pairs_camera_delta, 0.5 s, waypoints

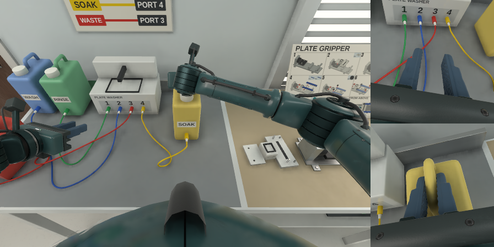R 4 -151 634, -1 -22 97, 100 -1 1, 14. L -310 10 514, 25 -25 93, 96 20 -21, 29. Base. Head 0 48. Camera 581, 0 -67 -74

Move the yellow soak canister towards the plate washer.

R: position x=-2 y=-6 z=-8 rotation rx=+0.2 ry=-0.5 rz=+0.0 grip=-12 | L: position x=+1 y=+0 z=+0 rotation rx=+0.0 ry=-0.6 rz=-0.6
